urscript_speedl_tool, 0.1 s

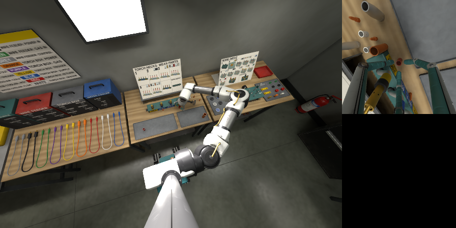R 88 1025 534, -5 98 20, -61 13 -78, 35, tips 0 -24 199, 21 12 199, -21 12 199. Base. Camera 1081, 0 92 40, 100 0 0

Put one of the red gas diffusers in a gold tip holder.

speedl(in_tool([-0.004, 0.003, 0.028, 0.00, 0.00, 0.00]), a=5)
rq_move(204)
set_thumb([0.000, 0.000, 0.000])
set_index([0.000, 0.000, 0.000])
set_middle([0.000, 0.000, 0.000])
set_base([0.000, 0.000, 0.00])
